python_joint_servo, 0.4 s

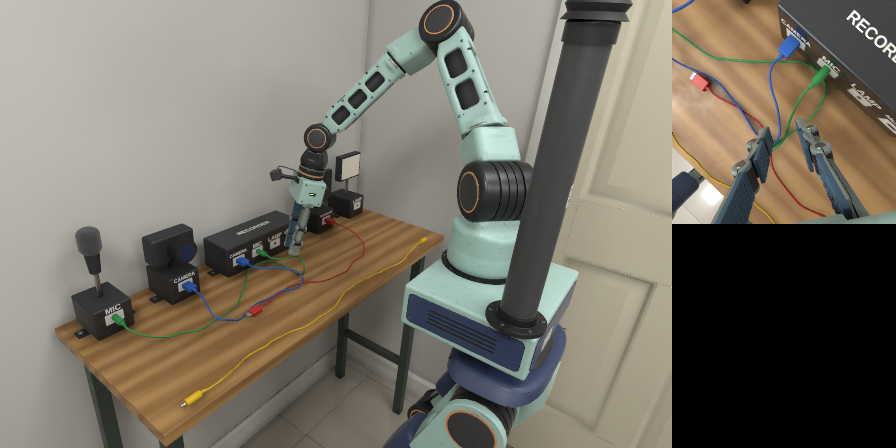R joints 41 42 46 115 -35 31 -33, 503 24 100, 13 20 -97, 85 -53 0, 34. Torso joints 388. Base. Camera -203 752 622, 56 -72 -42, -77 -63 4
arm.servo_j([0.717, 0.735, 0.808, 2.009, -0.612, 0.535, -0.576])
arm.gripper.move(0.034)
torso.move(0.388)
base.move(0.000, 0.000, 0.000)

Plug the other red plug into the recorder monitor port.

arm.servo_j([0.561, 0.784, 0.894, 2.020, -0.664, 0.586, -0.705])
